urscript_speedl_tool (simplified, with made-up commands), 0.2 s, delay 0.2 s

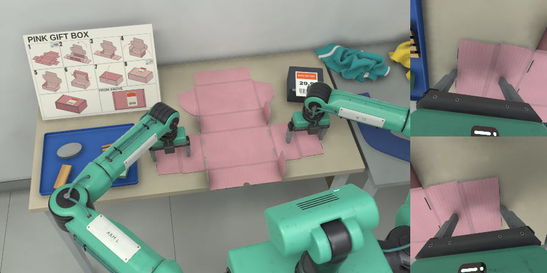R 318 1271 901, -4 100 0, 99 4 14, 101. L -129 1272 834, 3 100 1, 99 -3 15, 100. Base. Camera 1286, -1 81 58, 100 1 0

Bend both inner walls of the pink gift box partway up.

right: speedl(in_tool([-0.002, -0.018, -0.069, -0.16, -0.02, -0.02]), a=5)
right: rq_move(22)
left: speedl(in_tool([-0.002, 0.019, -0.068, 0.16, 0.00, -0.02]), a=5)
left: rq_move(24)
set_base([0.000, 0.000, 0.00])
